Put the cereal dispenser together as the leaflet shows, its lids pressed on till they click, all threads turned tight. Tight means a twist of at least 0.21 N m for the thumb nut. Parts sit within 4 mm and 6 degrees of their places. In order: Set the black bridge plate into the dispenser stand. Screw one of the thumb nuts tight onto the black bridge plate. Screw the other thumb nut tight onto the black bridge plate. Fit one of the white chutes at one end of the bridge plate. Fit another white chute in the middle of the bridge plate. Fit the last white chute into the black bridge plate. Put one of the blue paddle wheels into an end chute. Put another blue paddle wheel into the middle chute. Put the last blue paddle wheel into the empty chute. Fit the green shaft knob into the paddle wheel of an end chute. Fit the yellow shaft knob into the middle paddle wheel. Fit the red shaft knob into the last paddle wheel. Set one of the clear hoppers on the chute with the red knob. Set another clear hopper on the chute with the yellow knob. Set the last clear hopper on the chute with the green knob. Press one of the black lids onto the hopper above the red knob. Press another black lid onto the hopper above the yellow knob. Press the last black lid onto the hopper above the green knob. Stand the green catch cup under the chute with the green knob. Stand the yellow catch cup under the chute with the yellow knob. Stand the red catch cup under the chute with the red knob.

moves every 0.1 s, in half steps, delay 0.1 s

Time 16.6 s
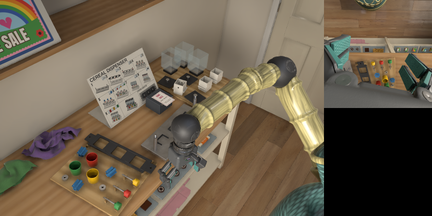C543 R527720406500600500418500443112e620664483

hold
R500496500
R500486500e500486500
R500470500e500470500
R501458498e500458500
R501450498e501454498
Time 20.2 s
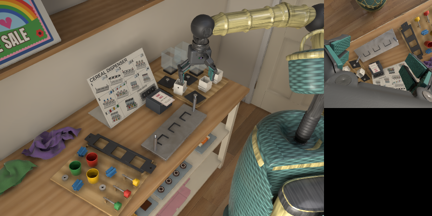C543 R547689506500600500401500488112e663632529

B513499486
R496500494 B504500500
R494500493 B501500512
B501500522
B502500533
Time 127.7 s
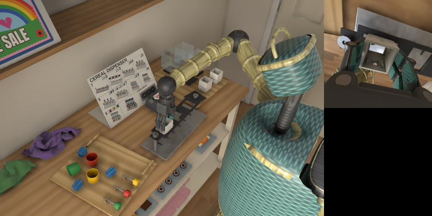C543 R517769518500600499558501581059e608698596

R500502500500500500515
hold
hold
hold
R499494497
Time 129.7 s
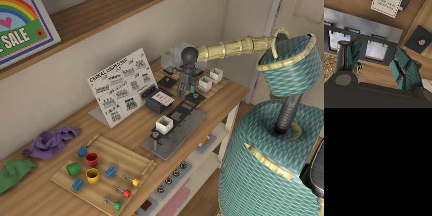C543 R546761569500600498562502579074e664701596

R550516592502502501500
R550518592500504500500
R552516591
R552516591
R552518591503502499500
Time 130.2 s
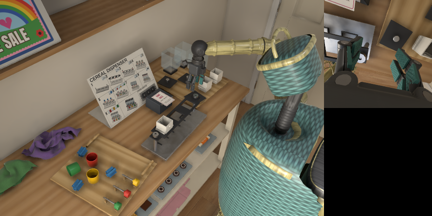C543 R561766594499600498564502577074e682704591

R551518590
R550518592502502501500
R551518590502502501500
R550518587503504499500
R539514571
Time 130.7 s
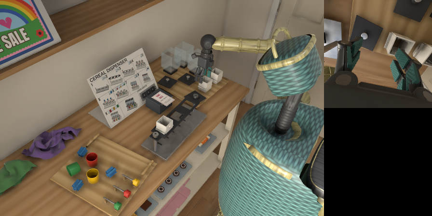C543 R575771619499600499565502576074e692707587

R527510550
R514506526
hold
hold
hold
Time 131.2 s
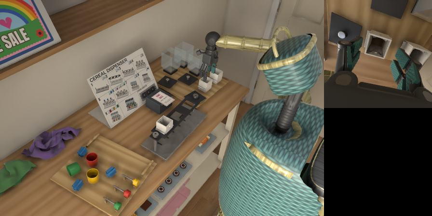C543 R582774632499600499566501575074e694708586

R498496495500500500500
R498500495
R495520496e499510502
R495540496
R497550496501500498500
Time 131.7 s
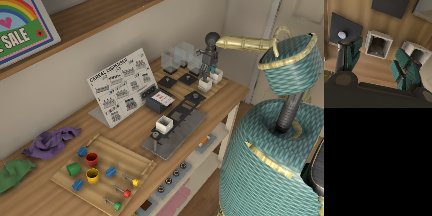C543 R582775631499600499566501575074e694708586

R498550499
R503546499
R502538501
R502522501
hold
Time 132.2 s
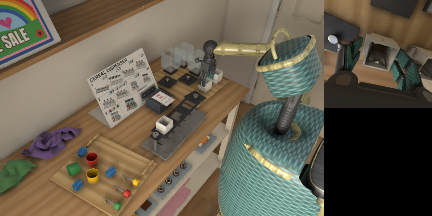C543 R581788631500600500566500575074e692710587

R498498499502500501503
R499496497502500501460
R497496496500500500460
R497498496500500500460
R499498497500500500460
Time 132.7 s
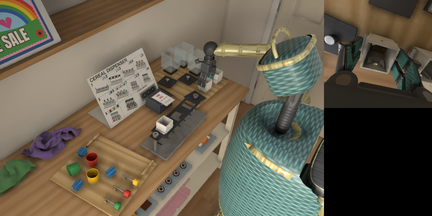C543 R582789631500600500566500575064e692710587

R499500497500500500490
R499500497500500500490
R500500500500500500490
R500500500
hold
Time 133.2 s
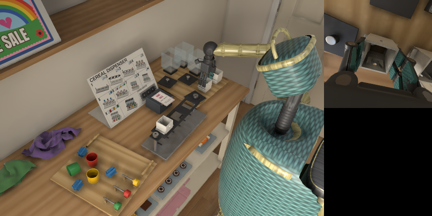C543 R581789631500600500566500575059e692710587

hold
hold
hold
R498468495
R496434489
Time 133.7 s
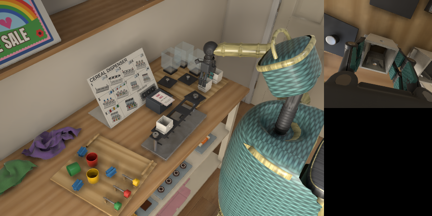C543 R582789631499600499566501575059e692710587

R488410474500498500500
R478406457
R466410440501498498500
R460418426501496498500
R456430415
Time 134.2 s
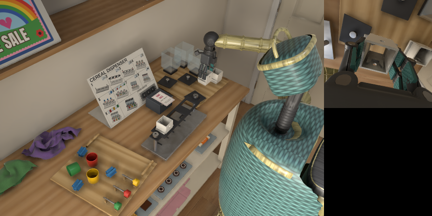C543 R578768623499600500565500576059e693707587

R452438409498498499500e474490512
R449448406498498499500e469494514
R448460405498496499500
R448470403
R450478404497498501500
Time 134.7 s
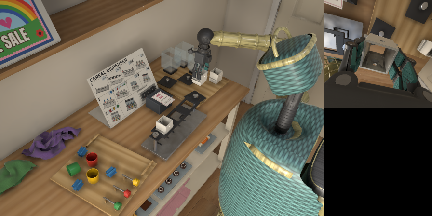C543 R565753600500600501563500578059e685704590

R452486405497498501500
R449492401497496501500
R445498397
R445504397e423488517
R446512398498498499500e423490517
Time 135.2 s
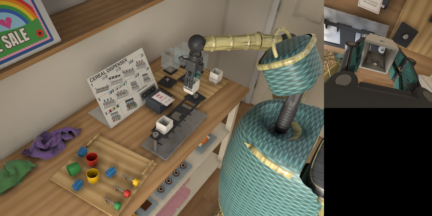C543 R551749574499600500561500579059e670698595

R449520401497496501500e416494514
R450526404
R451532406499498502500
R460530421
R472526443497498501500
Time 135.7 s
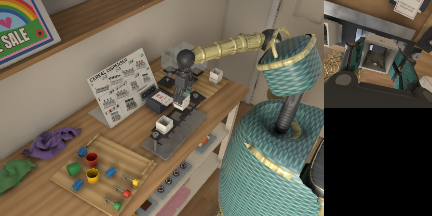C543 R537755548500600500559500580059e647696599

R485514471
R493504490
R499498497500500500500
hold
R498502499
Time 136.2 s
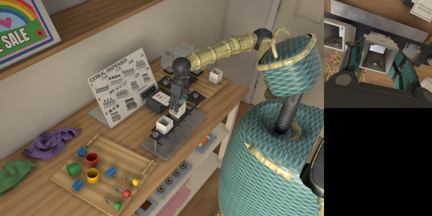C543 R534759540499600499559501581059e639696599

R500512500499500502500
R502522501497500501500
R502530501497500501500
R500534500e504520502
R498536499e499522502
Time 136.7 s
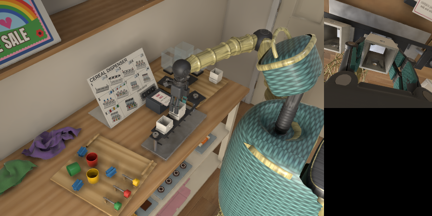C543 R534763540499600497559503581059e640697599

R500532500
R501518498
R501506498
hold
hold
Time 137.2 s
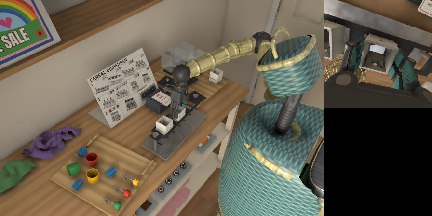C543 R534769540498600497559503581059e640701600

R498502499500500500515
hold
hold
hold
R501482498
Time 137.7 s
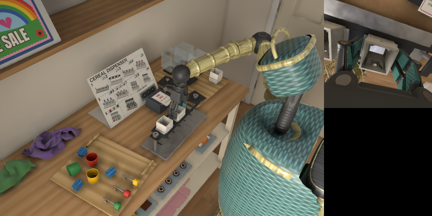C543 R533770540498600497559503581074e640701600

R501452498
R508438515
R526444543
R542464571501502498500e575502495
R552484586e587514492
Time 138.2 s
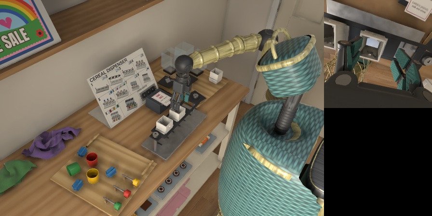C543 R537757546498600498559503581074e646697599

R554500592500502500500e592520488
R554506592
R554508592503502499500
R556512593503504499500
R556512593
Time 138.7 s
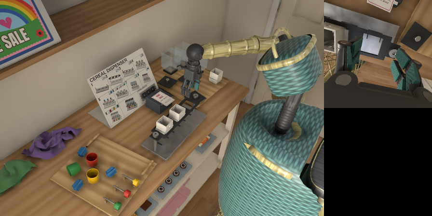C543 R552758571498600498560503580074e669701595

R556514593501502498500
R554514592
R552514591503502499500
R553516589503504499500
R555516590
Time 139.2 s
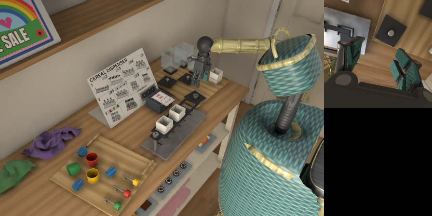C543 R567762597499600498562502578074e687705589

R554516592503502499500
R554516592503502499500
R554516592
R552516591503502499500
R553518589
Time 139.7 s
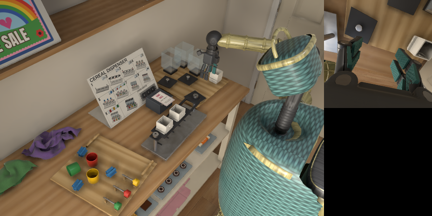C543 R583767622499600498564502577074e697708585

R553518589503502499500
R552518591503504499500
R552518591
R547516579
R536512564503502499500
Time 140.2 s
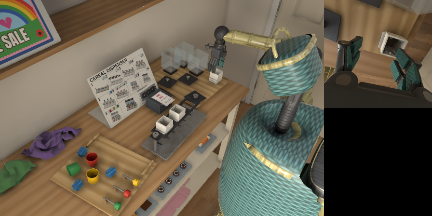C543 R598772647499600499565501576074e700709583

R522506539
R505500513
R495496496
hold
hold
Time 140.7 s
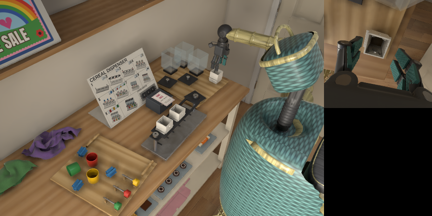C543 R603774655499600499566501575074e700709583

hold
hold
R492494489500500500500
R490494489
R491494487
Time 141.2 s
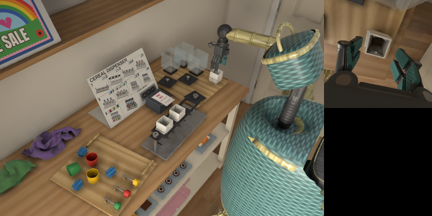C543 R602773654499600500566501575074e700709583

R492496489
hold
hold
R499502497
hold
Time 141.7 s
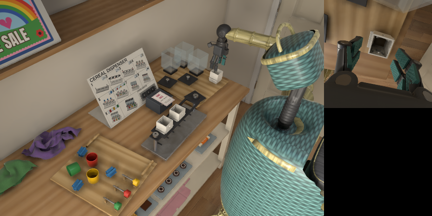C543 R601773652499600500566500575074e700708583

hold
hold
hold
hold
hold
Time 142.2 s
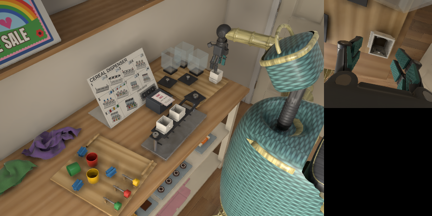C543 R601773652499600500566500575074e700709583

R504524506
R507548510
R506560507501500498500
R503560504
R501552503
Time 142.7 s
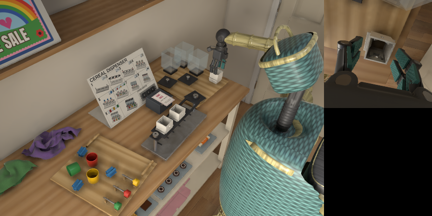C543 R601782654500600500566500575074e699709584

R500542500
R501524498
R499508497
hold
R497498496500500500460
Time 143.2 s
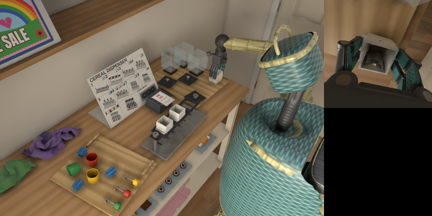C543 R602790654500600500566500575074e698710584

R497498496500500500460
R498498495500500500460
R498500495500500500490
R497500496500500500490
R497500496500500500490
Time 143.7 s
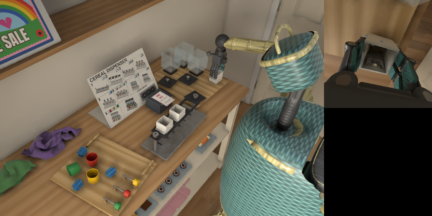C543 R602790654500600500566500575059e698710584

hold
hold
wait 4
R500502500
R503504504
hold
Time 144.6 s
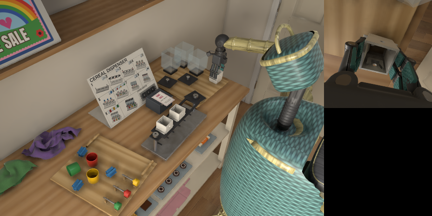C543 R602790654500600500566500575059e698710584

R502504501
hold
hold
R496480489500498500500
R488454474
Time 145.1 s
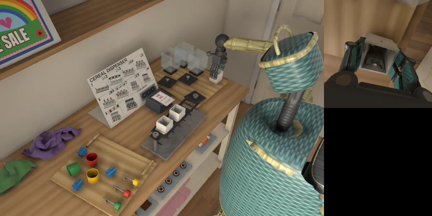C543 R602790655500600500566500575059e698710584

R474436452
R463434432500498500500
R455436421
R451440415498498499500
R450444414498498499500
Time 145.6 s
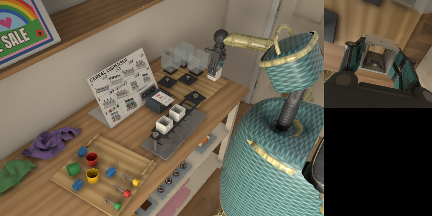C543 R595775641499600501565500576059e700709583

R449448412498496499500e493500506
R448454409e489500508
R448458409498498499500e487496509
R448462409498498499500e484492510
R448468409498498499500e480494510
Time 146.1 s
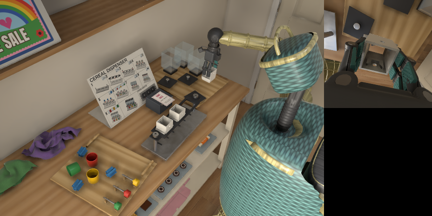C543 R582761618500600501563499578059e696707585

R448472409498498499500e474496514
R449478410497498501500e467494513
R449486410497496501500
R451490411
R452496414
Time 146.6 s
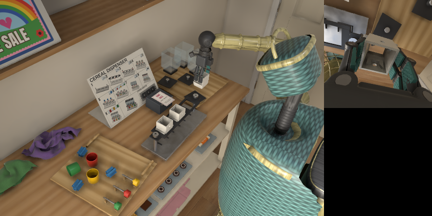C543 R567753593500600501561499579059e687704589

R448502409499498502500
R445510406500496500500
R447520406
R459530428
R477534456e469512510
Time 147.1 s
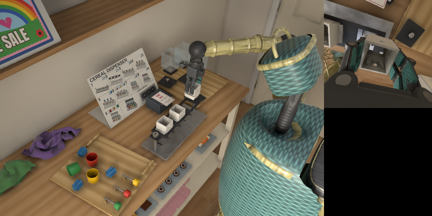C543 R553755569500600501559499580059e670700595

R492524483e485514504
R497510496499498502500e496502500
Re503498499
R498496495500500500500
hold
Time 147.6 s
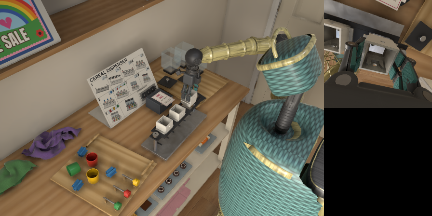C543 R550760563500600500559500581059e666701596

hold
R502500501
hold
hold
hold
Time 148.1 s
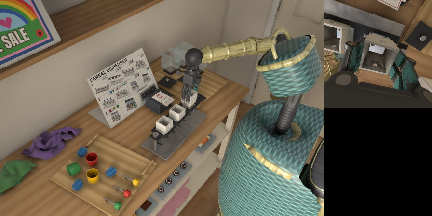C543 R550760563500600500559500581059e666701596

R500510500
R501520498
R499528497
R499530497
R499532497
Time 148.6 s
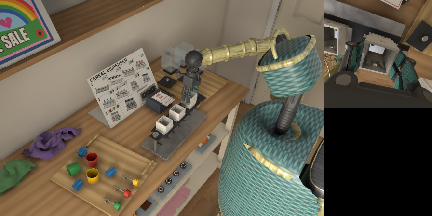C543 R550764563500600500559500581059e666702596

R501532498
R501520498
hold
R500502500
hold
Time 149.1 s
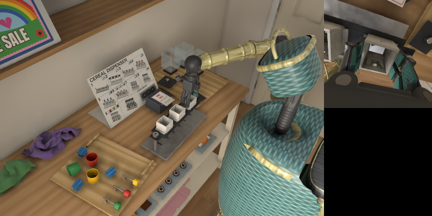C543 R550770563500600500559500581059e665703596

R500502500500500500515
hold
hold
hold
R499494497
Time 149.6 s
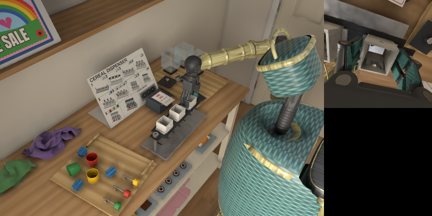C543 R550770563500600500559500581074e666704596

R498470499
R495444496500498500500
R479438475500490500500e473480505
R458448454500480500500e440478510
R438464435501472498500e412480514
